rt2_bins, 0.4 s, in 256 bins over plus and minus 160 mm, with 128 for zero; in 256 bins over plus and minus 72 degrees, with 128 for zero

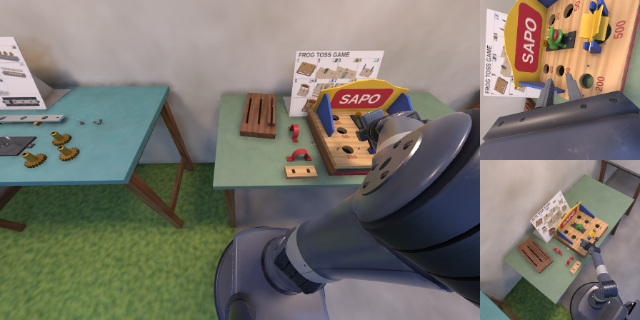R 430 -278 181, 70 -36 -62, -71 -41 -57, 26. Base. Head 0 53. Camera 14 153 561, 60 0 -80, 0 -100 0

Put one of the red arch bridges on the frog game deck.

0 169 189 117 110 147 170 162 128 128 128 128 128
